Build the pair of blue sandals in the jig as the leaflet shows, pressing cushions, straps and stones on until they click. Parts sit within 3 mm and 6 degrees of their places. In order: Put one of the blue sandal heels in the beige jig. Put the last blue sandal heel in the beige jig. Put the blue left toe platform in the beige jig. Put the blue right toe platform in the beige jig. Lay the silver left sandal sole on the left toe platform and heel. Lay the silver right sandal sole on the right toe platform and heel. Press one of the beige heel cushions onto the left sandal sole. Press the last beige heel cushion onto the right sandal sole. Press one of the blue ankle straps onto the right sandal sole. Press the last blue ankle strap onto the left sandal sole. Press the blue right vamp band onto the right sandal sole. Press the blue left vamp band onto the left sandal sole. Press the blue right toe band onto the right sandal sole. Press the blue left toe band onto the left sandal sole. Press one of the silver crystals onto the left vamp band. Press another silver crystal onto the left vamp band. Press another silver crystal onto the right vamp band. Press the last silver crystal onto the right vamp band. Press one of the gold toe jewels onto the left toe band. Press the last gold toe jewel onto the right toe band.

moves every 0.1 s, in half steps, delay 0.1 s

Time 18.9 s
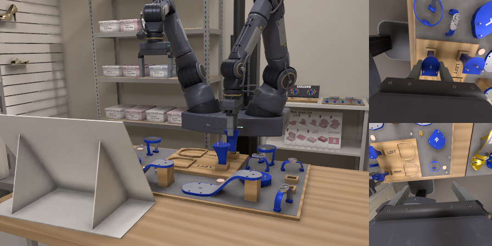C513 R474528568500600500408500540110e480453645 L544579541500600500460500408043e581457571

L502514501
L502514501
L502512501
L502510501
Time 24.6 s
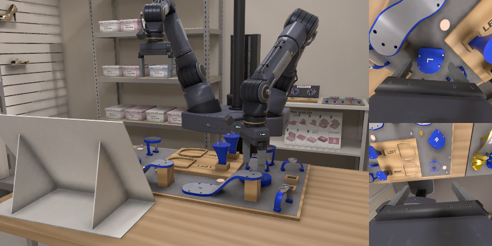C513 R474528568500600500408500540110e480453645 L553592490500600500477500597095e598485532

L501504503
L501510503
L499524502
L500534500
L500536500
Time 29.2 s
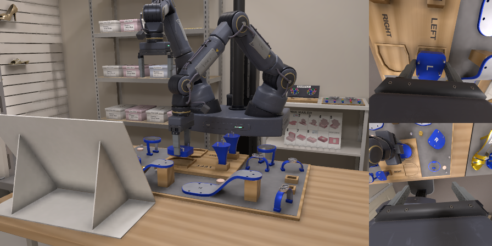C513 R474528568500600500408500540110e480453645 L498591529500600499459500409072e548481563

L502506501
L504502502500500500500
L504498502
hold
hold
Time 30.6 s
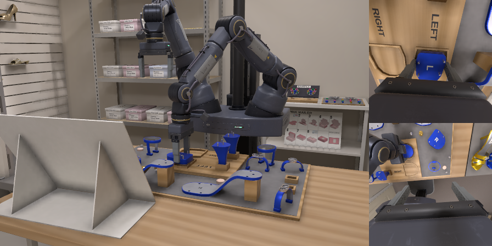C513 R474528568500600500408500540110e480453645 L498597528500600499458499409073e545485562

L502506501
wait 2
L502498501
L502492501
L502480501500500500500
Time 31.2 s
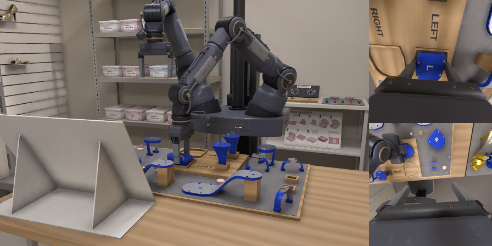C513 R474528568500600500408500540110e480453645 L498598528500600499458499409072e545485562

L502470501
L502474501
L502482501
hold
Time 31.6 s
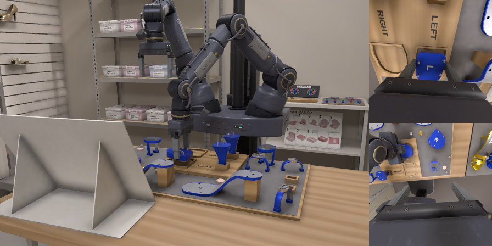C513 R474528568500600500408500540110e480453645 L498593528500600499458499409072e546483563

hold
hold
L502504501
L504510502
L504516502
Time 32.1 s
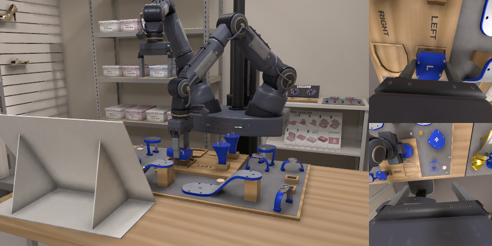C513 R474528568500600500408500540110e480453645 L498593528500600499458499409072e546483563

L504520502
L502518501500502500500
L502514501
L502508501
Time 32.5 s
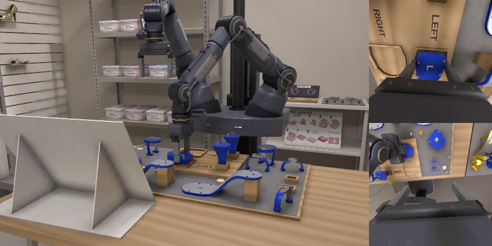C513 R474528568500600500408500540110e480453645 L498597529500600499458500409072e545485562

L502504501
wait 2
L502498501
L502492501
L502480501
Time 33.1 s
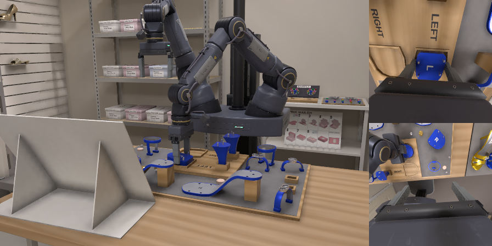C513 R474528568500600500408500540110e480453645 L498598529500600500458500409073e544485562

L502470501
L502474501
L502482501
hold
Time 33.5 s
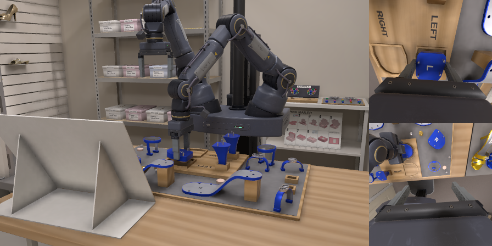C513 R474528568500600500408500540110e480453645 L498593528500600499457500409072e546483563

hold
hold
L502500501501498498500
L504502500500498496500
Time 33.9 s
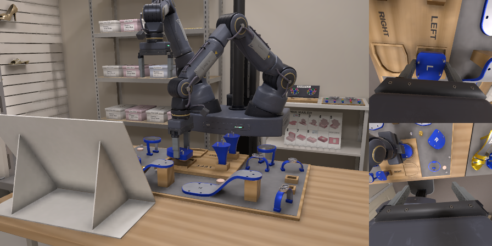C513 R474528568500600500408500540110e480453645 L498593528500600499458500409072e546482563

L504506500497498494500
L502506501496498491500
L502506501496498491500
L503504499497498494500
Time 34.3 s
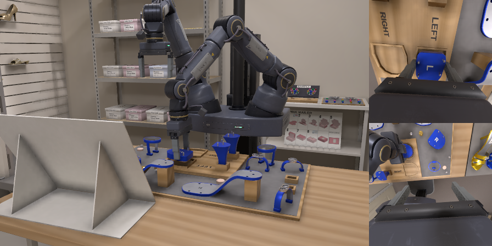C513 R474528568500600500408500540110e480453645 L498594528506600498459500409072e544484565

hold
hold
L504502502
L504506502
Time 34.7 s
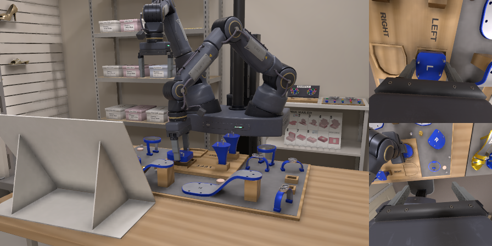C513 R474528568500600500408500540110e480453645 L498595528508600497460500408072e542486566

L502510501
L502512501500502500500
L502512501
L502508501
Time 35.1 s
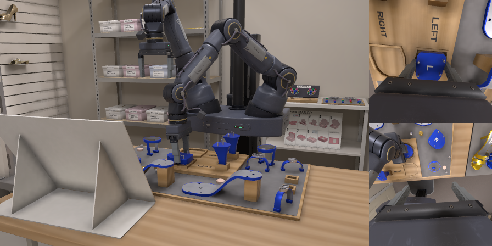C513 R474528568500600500408500540110e480453645 L498597528508600497459500409072e541487565

L502506501
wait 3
L502500501500500500518
hold
hold
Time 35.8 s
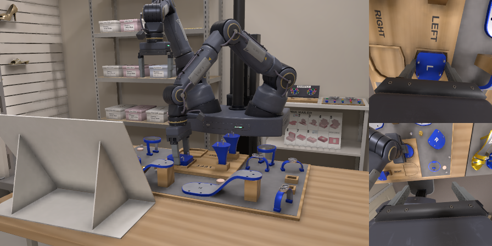C513 R474528568500600500408500540110e480453645 L498598528508600497459500409072e541488565

hold
hold
hold
L504494500
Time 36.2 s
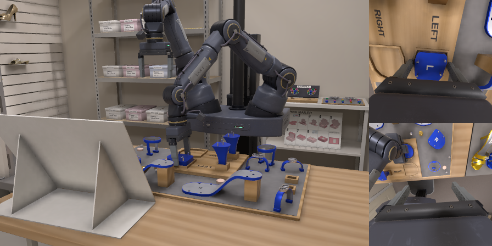C513 R474528568500600500408500540110e480453645 L498599528508600496459500409090e541488565

L504486502
L502472501
L502456501
L504440497
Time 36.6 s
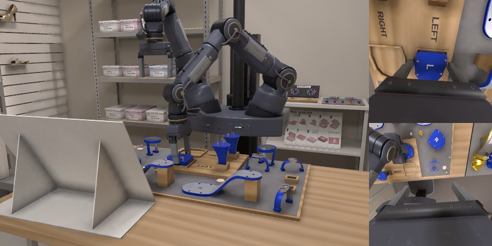C513 R474528568500600500408500540110e480453645 L498596528508600497459500409090e541486566

L508434493
R501504498500498500500 L522436475501500503477e537466490
R495514493500494500500 L539446455e543472473
R487536482500486500485 L556458430501498503500
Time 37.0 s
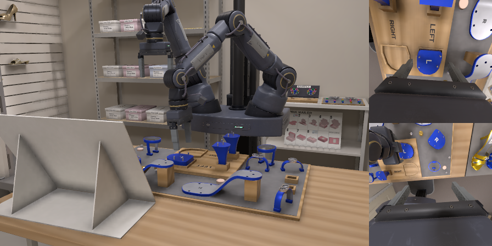C513 R474528568500600500408500540110e480453645 L500583526508600497459500409090e547479566

R479558471500478500500 L567470413501500503500
R469580459500470500500 L577476400503500504500
R460596450499464502500 L581482396503500504500
R459602445499460502500 L580492397501500503500
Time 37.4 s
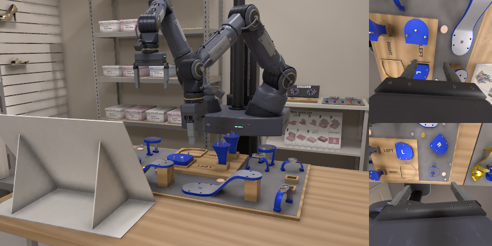C513 R469540562501600501403500525098e476455635 L513576508505600498459500409067e558476557

R456606446499460502500 L583502396500500504500
R456604446497460501500 L579512399500498504500
R458602447497460501500 L577520403501498503500
R458604447497460501500 L570526412501500503500
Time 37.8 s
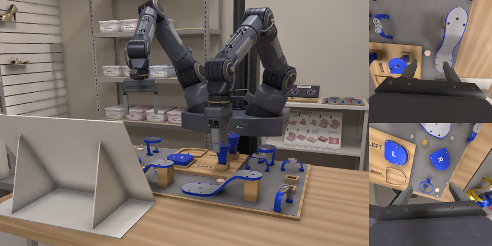C513 R460563550500600501400500496095e467464617 L530576486502600499460500409067e567481545

R460600450497464501500 L558528427501500503500
R467588460497470501500 L542522450501500503500
R476568472499480502500 L523514473
R488546485499488502500 L509506491
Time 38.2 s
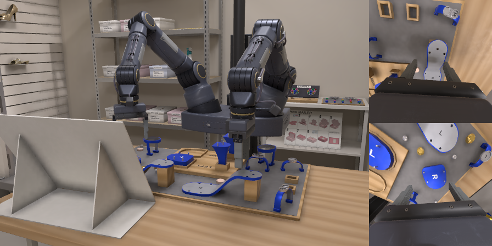C513 R451584540501600500404501470095e458478603 L542582469500600500460501408067e573491535

R497526494 L503502499
R498512499 L504500502
hold
hold
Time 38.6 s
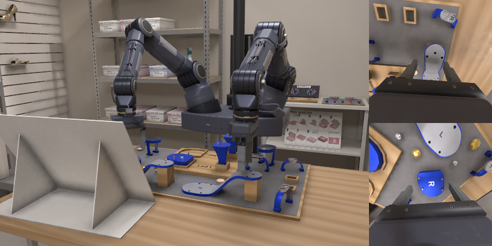C513 R449591538500600500406500465095e456483599 L543583468500600500460500408067e573492534

R502498501
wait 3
R503496504
hold
hold
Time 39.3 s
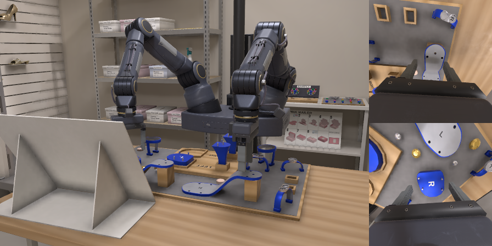C513 R449591538500600500406500465095e456483599 L543583468500600500460500408067e573492534

hold
R500504500
R500510500500498500500
R499524502
R499534502
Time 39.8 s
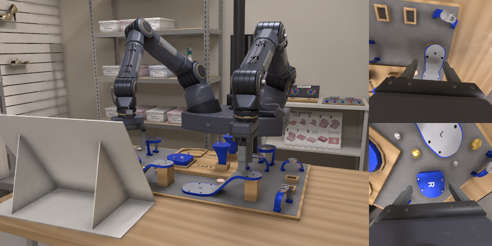C513 R449593538500600500406500465095e456484599 L543583468500600500460500408067e573492534

R499538502
R499532502
R501522503
R502510501
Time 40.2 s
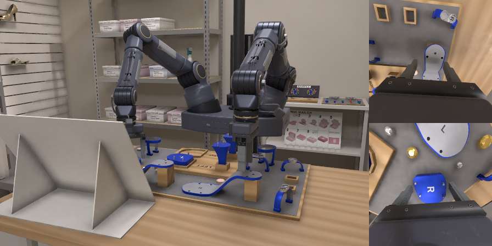C513 R449601538500600500406500465095e455488596 L543583468500600500460500408067e573492534

R502504501
hold
hold
R504498502500500500475
hold
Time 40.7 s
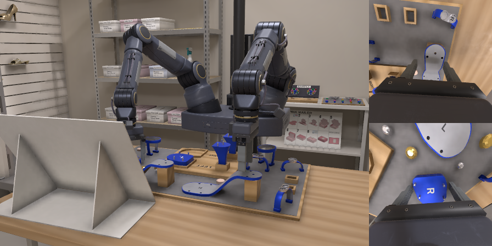C513 R449602538500600500406500465095e455489595 L543583468500600500460500408067e573492534

hold
hold
hold
hold
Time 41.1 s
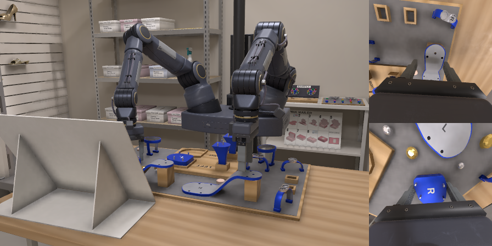C513 R449602538500600500406500465079e455489595 L543583468500600500460500408067e573492534

hold
hold
hold
R502490501
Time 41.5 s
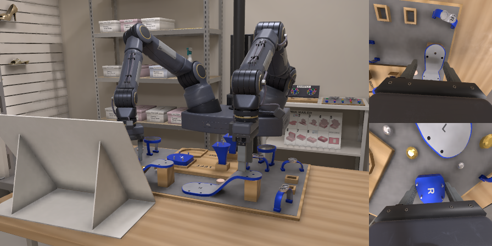C513 R449602538500600500406500465073e455489595 L543583468500600500460500408067e573492534

R505480503
R521470507500492500500
R543462513500484500500e507474517
R572460522500474500500e515464519
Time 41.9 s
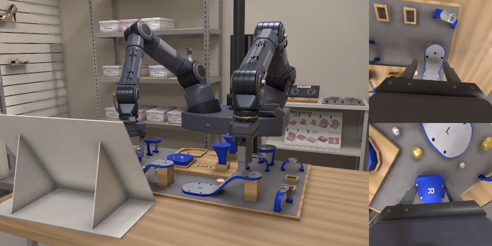C513 R452597539500600500408500461073e456487597 L543583468500600500460500408067e573492534

R597464530500464500500e528458515
R617470536500456500500e537460508
R626474538500452500500
R628476539500452500500
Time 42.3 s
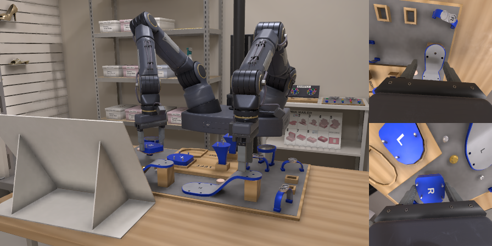C513 R473590545500600500422500437073e461478600 L543583468500600500460500408067e573493534

R628482539500452500500
R620490537501454498500
R610500535501458498500
R587512527500468500500
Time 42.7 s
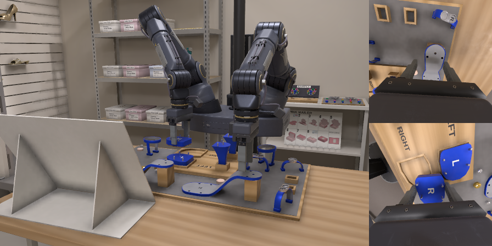C513 R500587552500600500448500414073e470472599 L543583468500600500460500408067e573493534

R558518519500480500500
R530518511501488498500
R511514506
R501506503500500500500
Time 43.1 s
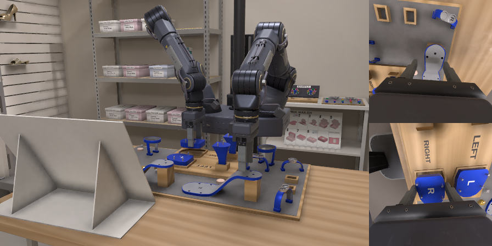C513 R510591556500600500461500408073e476472594 L543583468500600500460500408067e573493534

hold
hold
R500502500
R500508500
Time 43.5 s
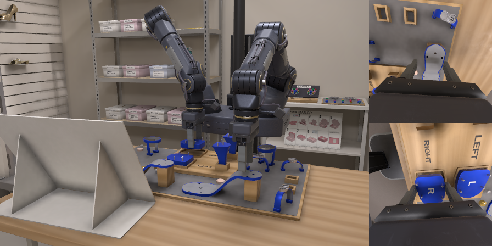C513 R510592556500600500461500408073e476473593 L543583468500600500460500408067e573493534

R500514500
R500518500
R500518500
R499516502
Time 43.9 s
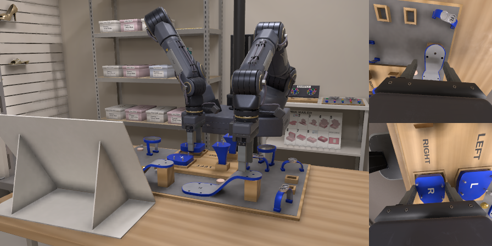C513 R510595555500600500461500408073e477474591 L543583468500600500460500408067e573493534

R499512502
R502508501
R502508501
hold
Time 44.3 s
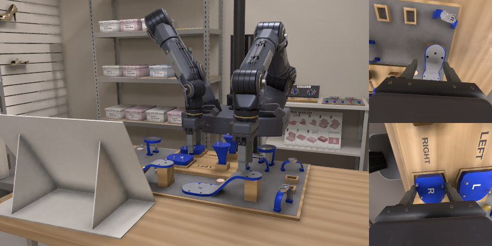C513 R510597555500600500460500408073e477476589 L543583468500600500460500408067e573493534

R502508501
hold
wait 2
R501502503
R501500503
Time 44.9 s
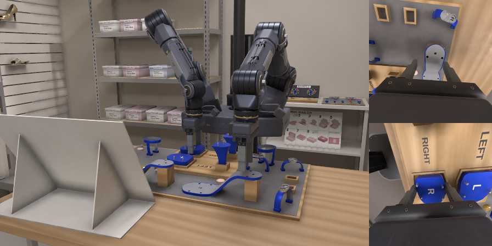C513 R510597555500600500461500408073e477476589 L543583468500600500460500408067e573493534

R499498502
hold
R499500502
R501502503
R501504503
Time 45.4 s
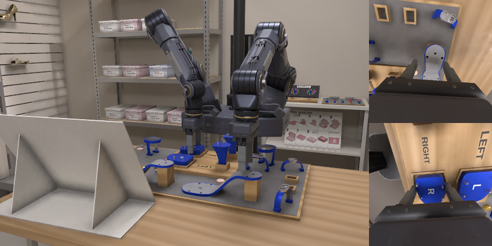C513 R510597555500600500461500408073e477476589 L543583468500600500460500408067e573493534

hold
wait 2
R501502503
R501504503
hold
